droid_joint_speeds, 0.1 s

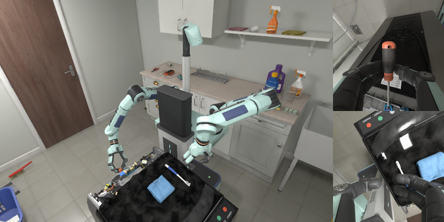R joints -69 -33 98 105 17 93 -23, -388 -348 1091, 0 16 -99, -87 49 8, 31, tips 0 -28 159, 15 26 160, -15 25 160. L joints 15 -66 -133 94 -113 71 58, -584 172 828, -35 -61 -72, 94 -18 -30, 23, tips 0 23 176, 15 -22 177, -15 -22 177. Torso joints 541. Camera -961 -733 1869, 59 60 -54, 69 -73 -6

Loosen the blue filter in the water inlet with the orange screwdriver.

[0.01, 0.00, 0.01, 0.00, 0.00, 0.00, -0.01, 0.80, 0.000, 0.000, 0.000, 0.000, 0.000, 0.000, 0.000, 0.000, 0.000, -0.01, 0.01, 0.01, -0.01, 0.02, 0.01, -0.02, 0.95, 0.000, 0.000, 0.000, 0.000, 0.000, 0.000, 0.000, 0.000, 0.000, 0.000]
